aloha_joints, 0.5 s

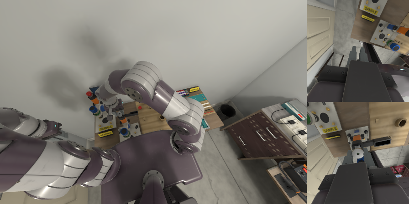R joints -48 21 27 88 0 45 48, 335 117 324, -1 -1 -100, 0 -100 1, 35. L joints 47 0 0 135 0 45 -39, 231 372 416, 1 0 -100, 14 -99 0, 13. Torso joints 915. Base. Camera 6 -16 926, 50 -14 -86, -27 -96 0
[0.823, -0.005, -0.006, 2.364, 0.006, 0.785, -0.686, 0.14, -0.837, 0.373, 0.464, 1.531, 0.001, 0.785, 0.838, 0.37, 0.915, 0.000, 0.000, 0.000]

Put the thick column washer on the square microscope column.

[0.823, -0.005, -0.006, 2.364, 0.006, 0.785, -0.686, 0.14, -0.837, 0.375, 0.469, 1.532, -0.005, 0.766, 0.843, 0.26, 0.915, 0.000, 0.000, 0.000]
